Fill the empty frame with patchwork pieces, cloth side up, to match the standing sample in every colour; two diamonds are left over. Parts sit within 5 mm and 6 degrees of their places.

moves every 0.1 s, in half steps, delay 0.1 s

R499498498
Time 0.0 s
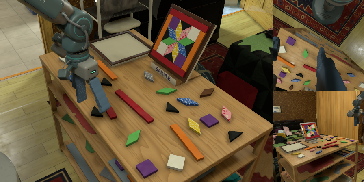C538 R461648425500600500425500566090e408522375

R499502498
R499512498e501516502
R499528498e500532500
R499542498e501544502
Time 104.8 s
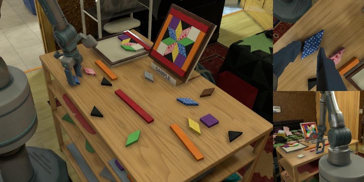C538 R432709545509597521538477590047e389559522

hold
R497500500
R497500500
hold
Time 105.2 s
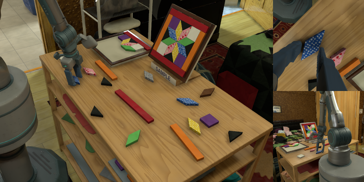C538 R432709545509598520538478590046e390559522

hold
R497500500503500500488
hold
hold
hold
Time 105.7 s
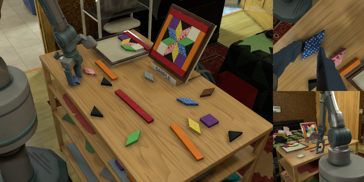C538 R432709545509598520538478590045e390559522

hold
hold
R500498503502500499496
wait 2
R500494503
R500484503
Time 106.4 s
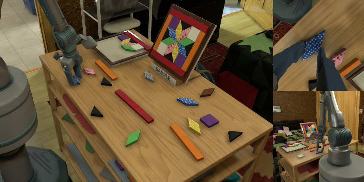C538 R431709544509598520538478590038e390559522

R501464504500502500500
R504448510500502500500
R517438535500506500500
R531438560502512499500
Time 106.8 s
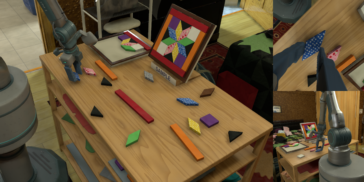C538 R432703546509597521539477589038e384556521

R547452584502516499500
R555470600504518499500
R559486608504520499500
R561492606504522499500
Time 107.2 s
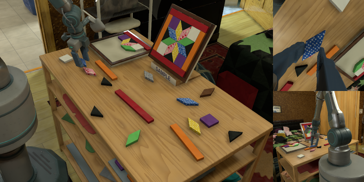C538 R442694562512597520548477585038e381555526

R559496608506522498500
R559498608505520496500
R559498608505520496500
R559500608505520496500
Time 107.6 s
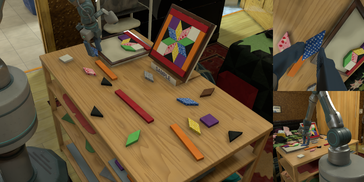C538 R455693585516597520560475576038e389562538

R559506608505522496500
R559512608503522497500
R561516606503520497500
R559520605505520496500
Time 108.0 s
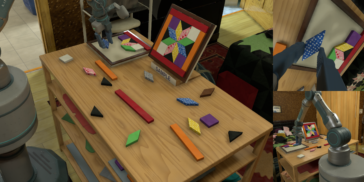C538 R468694608520596518571473565038e397571551

R554520596505518496500
R545516582505516496500
R532510555503512497500
R515506529
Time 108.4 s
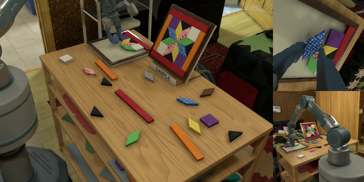C538 R480699628524596517578471555038e404585564

R505500509502502499500
R501498502
hold
hold
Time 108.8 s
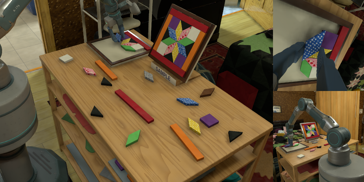C538 R482699633525595517579470553038e405588566

R499500498
R499500498
R497506500
R497510500
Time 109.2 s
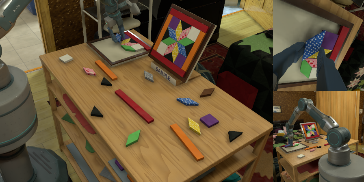C538 R482700633525595517579470553038e406589566

R497514500
R499514498
R499512498
R502508499
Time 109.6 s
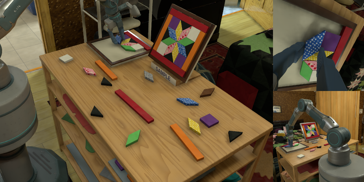C538 R482703633525595517579470553038e406590567

R502502499
R502500499
R503500500
hold
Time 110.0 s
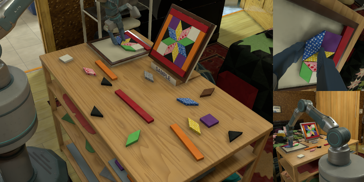C538 R482704633525595517579470553038e407591567

R502500499
R500500497500500500510
R499500498500500500505
R499500498
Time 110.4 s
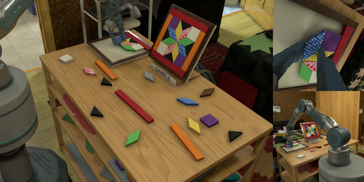C538 R483704633525595517579470553038e407591567

hold
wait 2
R499494498
R499486498
R499464493502498499500
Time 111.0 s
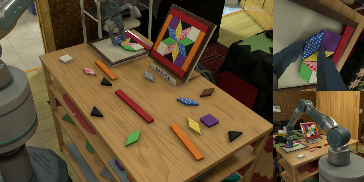C538 R483704633525595517579470553043e407591567

R498446483500494500504
R502434456500484500500
R502440426498472501500
R504454398501462502500
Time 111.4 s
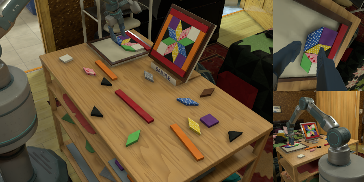C538 R483695628524595518576470557047e405585562

R507474383500456503500
R509490376498454501500
R507496374498454501500
R506498373498454501500
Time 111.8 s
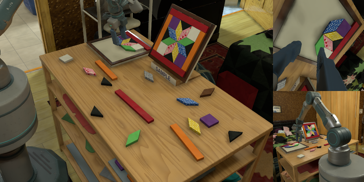C538 R485689605517595524556470577047e405576547

R507496374498452501500
R506498376497452500500
R506498376497452500500
R506498376497454500500
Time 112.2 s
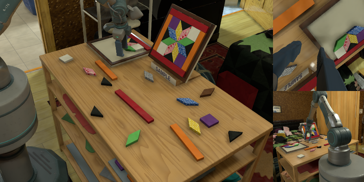C538 R487689578508596528526471592047e408573533

R506498376497454500500
R504498374497452500500
R506498373497452500500
R507498374496454501500
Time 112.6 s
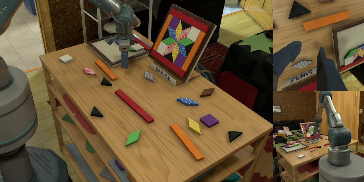C538 R488689552499596528493472596047e411573521

R507498374496454501500
R506498376496452498500
R506498373496452498500
R506498373496454498500
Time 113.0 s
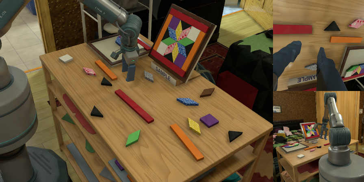C538 R490689525490596525461473588047e416576510

R507500374497454500500
R507500374497454500500
R507502374496452498500
R504510374496452498500
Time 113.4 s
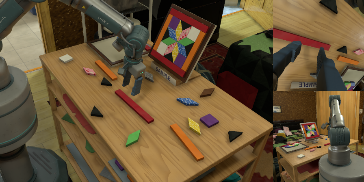C538 R492689499483597520434474570047e420582499

R504520374496454498500
R507534374496454498500
R509540376496454498500
R506538386496458498500
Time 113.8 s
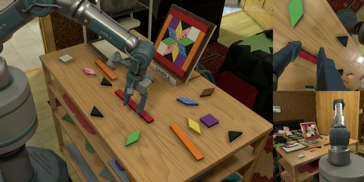C538 R493693472479597512414476544047e424590488

R504532401497462497500
R502522432497474497500
R501512465496486498500
R501502486
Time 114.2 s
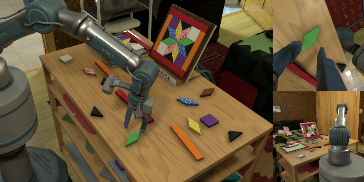C538 R494701452477597506405476520047e428599479

hold
hold
hold
hold
hold
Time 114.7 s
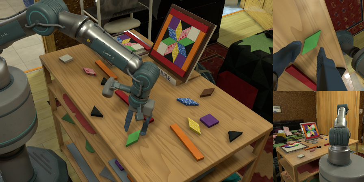C538 R495701450477597504404477518047e428600479

R498496501
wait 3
R497498503
R497502503
R497508503
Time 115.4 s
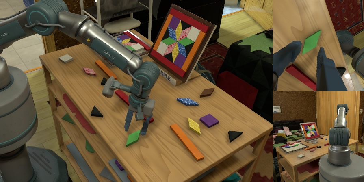C538 R495701450477597504404477518047e428600479

R496516501
R497522503
R497524503
R497524500
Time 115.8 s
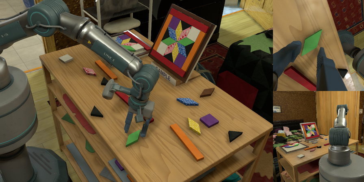C538 R495705451477597504404477518047e429601479

R497520500
R497512500
hold
hold
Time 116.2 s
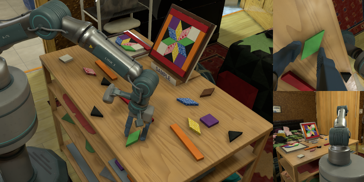C538 R495709451477597504404477518047e430603478

hold
R499500498500500500487
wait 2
R497498500
hold
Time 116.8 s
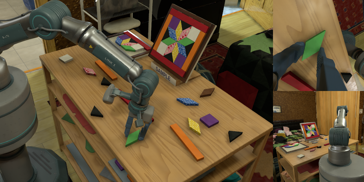C538 R495710451478597504404477518038e430604478

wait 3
R497490500
R498482501
R497462505500498500500
R495442518500496500500
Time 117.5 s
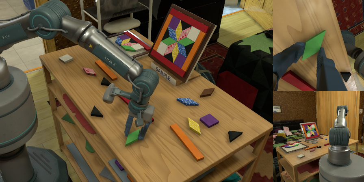C538 R495708451478597504404477518038e430603479

R488426547500488500500
R482424580500480500500
R479436606501472502500
R476456619501468502500
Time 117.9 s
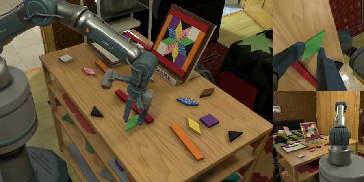C538 R493695460478597502403478510038e425592485

R474478626501468502500
R473490627501468502500
R474496626501468502500
R474496626501468502500
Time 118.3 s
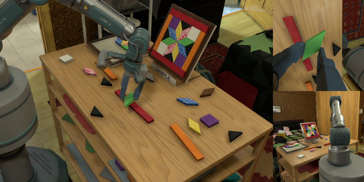C538 R488689486477597496404477487038e420581500

R474496626501468502500
R474498626503468500500
R476498627502468499500
R474496626500468500500
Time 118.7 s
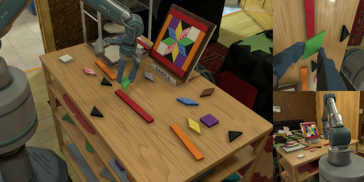C538 R484689513478597491410476464038e416577514

R474496626501468502500
R474498626503468500500
R476498627503466500500
R474496626503466500500
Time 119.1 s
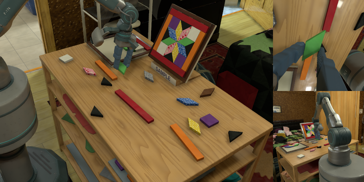C538 R479689540481597486421476444038e413576529

R474496626501468502500
R474498626500468500500
R474500626500468500500
R474500626503468500500
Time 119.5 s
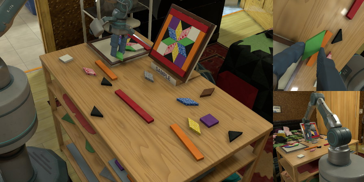C538 R474689567484597481437475426038e410578543

R474508626503468500500
R474516626502468499500
R474528626502468499500
R475534623503468500500
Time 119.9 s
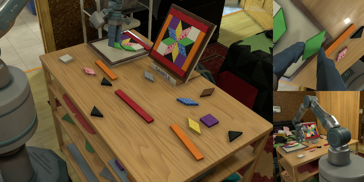C538 R469691594489597478457475413038e408584557

R477534613501470502500
R480530599502474499500
R487520567502482499500
R492510536502490499500
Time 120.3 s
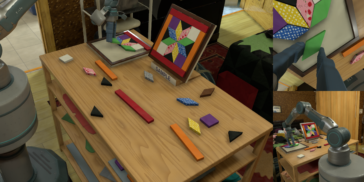C538 R464698618494597476477475406038e407596572

hold
R498498501
hold
hold
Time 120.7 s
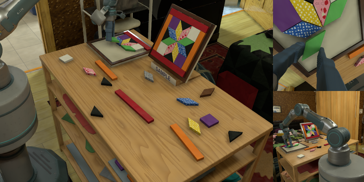C538 R463700623495597476481476405038e406599575

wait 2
R500498497
R499498496
hold
R499496498
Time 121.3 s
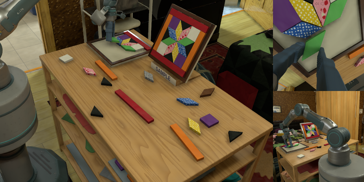C538 R463700623495597476481476405038e406599575

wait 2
R499498498
R499500498500500503500
R499506498
R499514498498500501500
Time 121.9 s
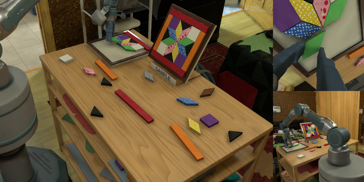C538 R464700623494597476481475405038e407599575

R499516498
R497516500
R499514498
R499512498
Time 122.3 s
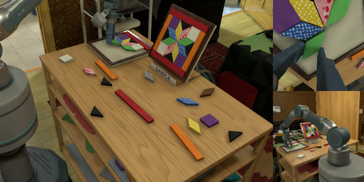C538 R464705623494597475481474405038e408602576

R502504499
R503500500
R503498500
R502498499
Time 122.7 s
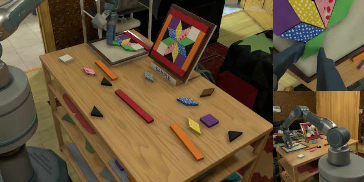C538 R464706623494597475481474405038e408603576

hold
R499498498500500500510
R499496498500500500505
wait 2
R499498498
hold
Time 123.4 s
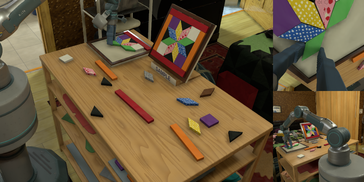C538 R465706623494597475481475405043e408603576

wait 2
R499494498
R499486498
R496468495
R493452485500500500504
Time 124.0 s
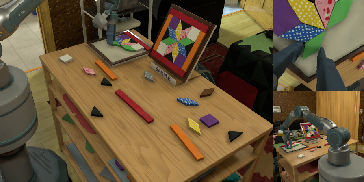C538 R465705623494597475481475405043e408603576

R484450461500502500500
R475456434
R464470410500504500500
R458484394502504499500
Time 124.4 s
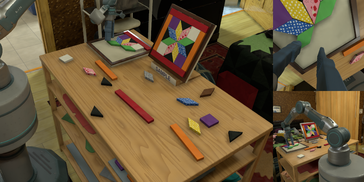C538 R462696615494597476480475405047e405592570

R455496385502506499500
R455500385
R455506385498504501500
R455510385498506501500
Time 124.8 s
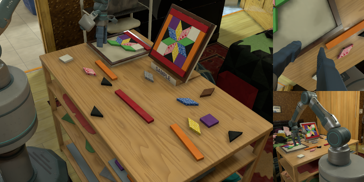C538 R453694592494597478477477406047e398575556

R455516385500506500500
R455518388499504498500
R459518395499504498500
R465516411
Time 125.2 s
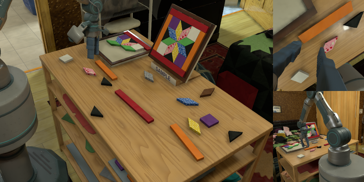C538 R444698568494597478474477406047e393566544

R476510439
R487504469498502501500
R494498490
hold
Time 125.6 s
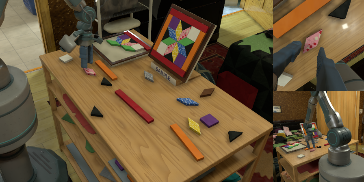C538 R438701554493598479472478407047e392563538

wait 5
R498498501
hold
hold
R497498500
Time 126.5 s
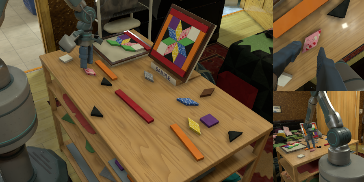C538 R438701554493597478472477407047e392563538

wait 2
R499500498
R499506498
R499512498499502498500
R499518498
R497524500500502500500
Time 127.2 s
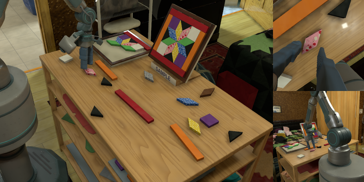C538 R438702554493597478471477407047e393564539

R497526500
R499522498
R499514498
R499508498
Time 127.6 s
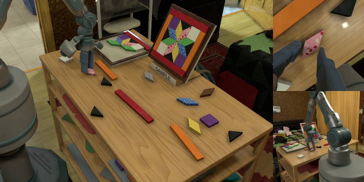C538 R438708554492597478470477407047e396567541

R497502500
hold
R498498501
R498498501500500500487
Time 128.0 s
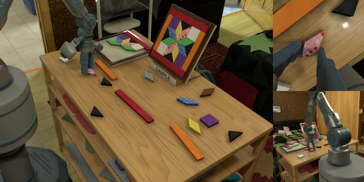C538 R438709554493597478470477407047e397567541

hold
hold
hold
R497498500
hold
